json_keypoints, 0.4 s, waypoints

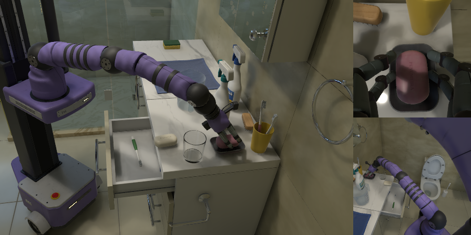R 853 176 188, 41 45 -79, 74 -67 0, 45, tips 18 -31 147, 18 30 147, -18 33 147, -18 -34 148. Camera 1142 -719 937, -41 69 -60, 83 55 6
{"arm": {"points": [803.9, 121.2, 283.4, 828.3, 197.5, 188.3, 876.8, 153.8, 188.1], "thumb": [18.4, -30.8, 146.6], "index": [18.4, 30.5, 146.5], "middle": [-18.4, 32.9, 147.4], "ring": [-18.4, -33.6, 147.8]}}

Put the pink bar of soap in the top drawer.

{"arm": {"points": [798.1, 113.6, 337.0, 822.7, 189.9, 242.0, 871.4, 146.1, 241.9], "thumb": [18.4, -30.9, 146.6], "index": [18.4, 30.8, 146.4], "middle": [-18.4, 20.4, 144.7], "ring": [-18.4, -21.6, 144.8]}}
